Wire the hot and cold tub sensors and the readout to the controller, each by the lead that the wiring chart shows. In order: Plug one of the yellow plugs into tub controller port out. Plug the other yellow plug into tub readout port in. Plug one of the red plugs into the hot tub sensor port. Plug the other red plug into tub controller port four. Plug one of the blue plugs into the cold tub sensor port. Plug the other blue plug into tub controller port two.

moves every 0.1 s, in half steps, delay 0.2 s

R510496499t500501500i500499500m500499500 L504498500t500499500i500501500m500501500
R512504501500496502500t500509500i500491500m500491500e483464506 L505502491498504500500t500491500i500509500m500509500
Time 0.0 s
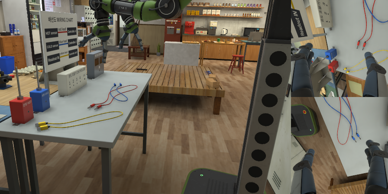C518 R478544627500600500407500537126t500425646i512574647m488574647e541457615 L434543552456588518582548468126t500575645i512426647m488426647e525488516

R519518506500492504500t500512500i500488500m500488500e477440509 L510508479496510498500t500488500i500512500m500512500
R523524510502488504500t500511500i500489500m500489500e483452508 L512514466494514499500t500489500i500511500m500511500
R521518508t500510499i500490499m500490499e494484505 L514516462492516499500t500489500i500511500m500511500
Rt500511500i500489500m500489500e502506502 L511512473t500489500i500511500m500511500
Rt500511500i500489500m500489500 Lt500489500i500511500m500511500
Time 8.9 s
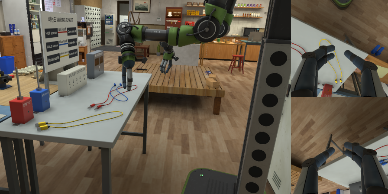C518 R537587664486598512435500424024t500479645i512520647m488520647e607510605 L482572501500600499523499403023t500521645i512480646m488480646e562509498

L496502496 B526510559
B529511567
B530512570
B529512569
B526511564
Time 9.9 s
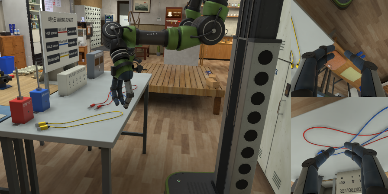C518 R470587617483598506469500405024t500479645i512520647m488520647e558510590 L481573446501600500558500419023t500521645i512480646m488480646e557509474

B510499524
B517499540
B524499554
B528498564
B531498570
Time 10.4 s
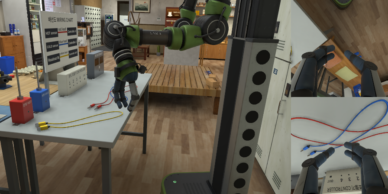C518 R459587606482598504478500403024t500479645i512520647m488520647e548510586 L485572437500600499565499424023t500521645i512480646m488480646e556509471

B531499571
B530499569
B526499562
B522499552
B516499539
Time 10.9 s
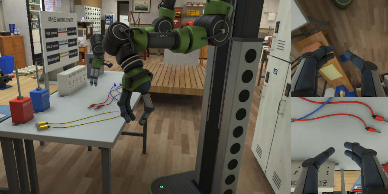C518 R428587568482598500502500400024t500479645i512520647m488520647e520510571 L495573410501600500582499442023t500521645i512480646m488480646e557509462

B510499523
B504499511
B505497513
B510494527
B517490543
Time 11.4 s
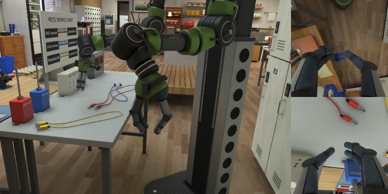C518 R418587547482598498515500401024t500479645i512520647m488520647e509510562 L504573399501600500588500453023t500521645i512480646m488480646e559509457

B522488555
B526487564
B528486570
B528485571
B526486567
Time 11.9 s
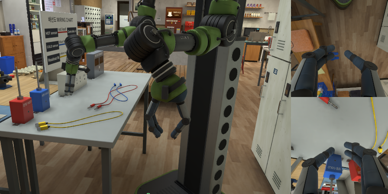C518 R405587517483598494533500406024t500479645i512520647m488520647e489510547 L518572388501600500596499471023t500521645i512480646m488480646e561509456

B523488559
B518491547
B513493533
B506497517
hold
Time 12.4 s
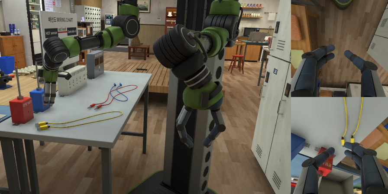C518 R398587484485598491552500414024t500479645i512520647m488520647e476510532 L535572380501600500600499491023t500521645i512480646m488480646e563509455

hold
hold
hold
hold
R494526500
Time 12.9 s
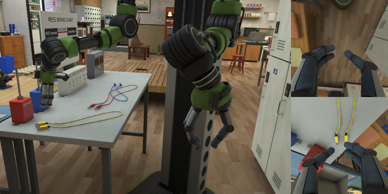C518 R398587479485598490554500416024t500479645i512520647m488520647e475510530 L538572380500600500600500494023t500521645i512480646m488480646e563509455

R489550505
R487570510
R485574511500502500500
R488570507
R491560504
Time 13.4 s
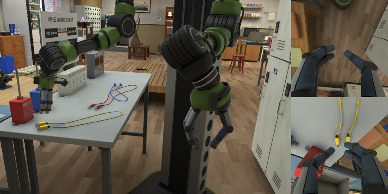C518 R396594479485598490554500416024t500479645i512520647m488520647e472510527 L537572379501600500600499493023t500521645i512480646m488480646e563509455

R496548502
R499536503
R501520502
R501506502
hold
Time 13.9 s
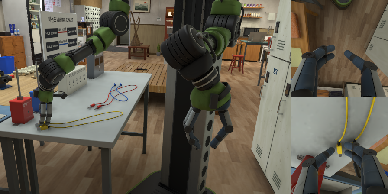C518 R394608480485598491553500415024t500479645i512520647m488520647e465507521 L537572379501600500600499493023t500521645i512480646m488480646e563509455

hold
hold
R504504505t500504500i500497501m500495500
R507506506t500505500i500496501m500494500
Ri500496500
Rt500505500i500495500m500494500
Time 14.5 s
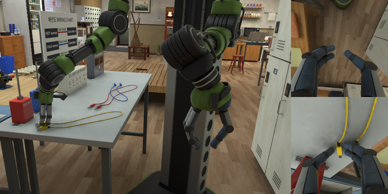C518 R394608480485598490554500416022t500480645i512519646m488519647e465507521 L538572379501600500600499493023t500521645i512480646m488480646e563509455

Rt500505500i500495500m500494500
Rt500505500m500494499
Rt500499500m500499499
Rt500499500i500495500
hold
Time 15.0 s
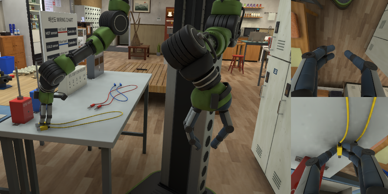C518 R395608480485598490553499415011t500486646i512515646m488512648e465507521 L538572379501600500600499493023t500521645i512480646m488480646e563509455

hold
Ri500495500
Rt500506498i500497499m500496499
Rt500517492i500488495m500488495
Rt500526486i500481491m500480491
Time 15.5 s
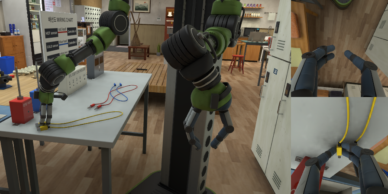C518 R395608480485598490553499415011t500485646i512514646m488512647e465507521 L538572379501600500600499493023t500521645i512480646m488480646e563509455

Rt500527484i500478490m500477489
Rt500525486
hold
Rm500477489
hold
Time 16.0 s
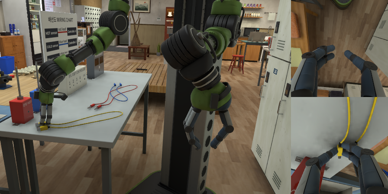C518 R395608480485598490553499415006t500489644i512513645m488511646e465507521 L538572379501600500600499493023t500521645i512480646m488480646e563509455

hold
Rt500490500i500482492m500484492
Rt500486499i500481491m500483491
Rt500487498i500483492m500484492
Rt500491498i499490495
Rt500502499i498495498m501494497
Rt500506499i498495498m501495497
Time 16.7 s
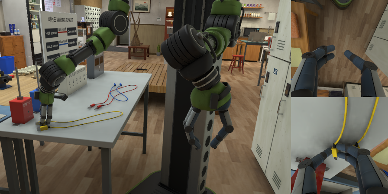C518 R395609480485598491553500415010t500473643i512500640m488499640e465507521 L537572379501600500600499493023t500521645i512480646m488480646e563509455

hold
hold
Ri500493496m500494496
Ri500490494m500492494
Ri500489493m500491493
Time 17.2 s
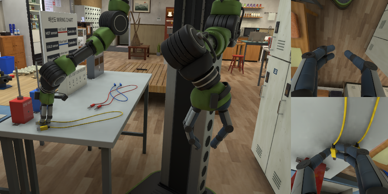C518 R395609481485598491553500416009t500472643i512499640m488497640e465507521 L537572380501600500600499493023t500521645i512480646m488480646e563509455

Ri500488492m500491494
Rm500493495
Rt500508498m500494496
hold
R503494503
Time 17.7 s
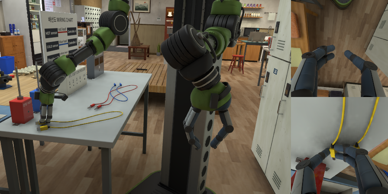C518 R395609480485598491553500416008t500470643i512496638m488495637e465507521 L537572379501600500600499493023t500521645i512480646m488480646e563509455

R509472505497500499500
R516448506492500497500
R525440513482498488500
R534446518472496479500
R542458523466496475500
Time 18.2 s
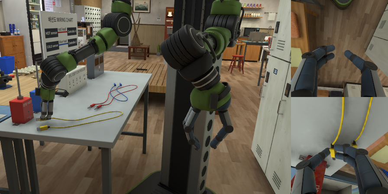C518 R396604481486598488553497416008t500470643i512496638m488495637e468508525 L537572379501600500600499493023t500521645i512480646m488480646e563509455

R547468524461496475500
R551476524460496473500
R553482523460496473500
R554486525460496473500
R557490526463496474500
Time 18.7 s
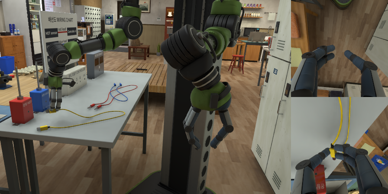C518 R407596485506592462552465422008t500470643i512495638m488495637e480512538 L537572380501600500600499493023t500521645i512480646m488480646e563509455

R557492526462496472500
R557492526462496472500
R557492526460498473500
R557492526461498475500
R557494526463496474500
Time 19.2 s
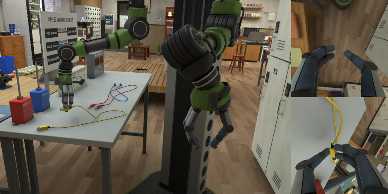C518 R419593490525574438543434439008t500470643i512495638m488495637e489512544 L537572380501600500600499493023t500521645i512480646m488480646e563509455

R556494524463496474500
R556494524462496472500
R558496523462496472500
R556496524463496474500
R550496520467496477500
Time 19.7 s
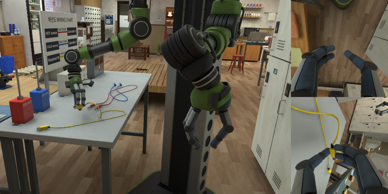C518 R432591495539547421529412462008t500470643i512495638m488495637e493512544 L537572379501600500600499493023t500521645i512480646m488480646e563509455

R532496515479498485500
hold
hold
R503498501
hold
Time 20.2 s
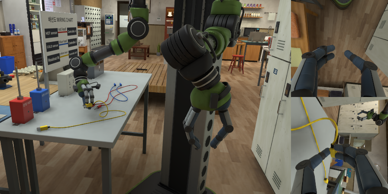C518 R440590498545527415517404479008t500470643i512495638m488495637e491512543 L537572380501600500600499493023t500521645i512480646m488480646e563509455

hold
R501500502 B500500499
B499495491
B497485477
B494475460
B492467446
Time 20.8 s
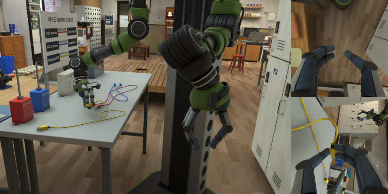C518 R440590499544527414517404479008t500470643i512495638m488495637e491512544 L536573380500600500600500493023t500521645i512480646m488480646e562509455

R494502510497500499500 B490460436
B489457431
B488457430
B489460434
B491466443
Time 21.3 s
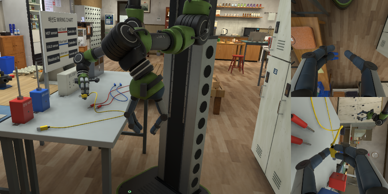C518 R425590536526526407513404476008t500470643i512495638m488495637e485512569 L496572400501600500596499473023t500521645i512480646m488480646e537509468

B494474456
B496483472
B499492487
B501493488
L504502496 B503485476
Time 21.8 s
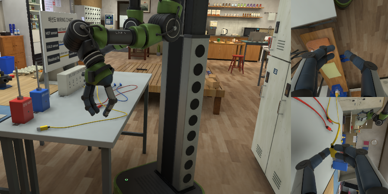C518 R420590572509526404508404475008t500470643i512495638m488495637e485512593 L464572425501600500590499455023t500521645i512480646m488480646e517509484

B504474459
B506465445
B506458435
B506455431
B506456431
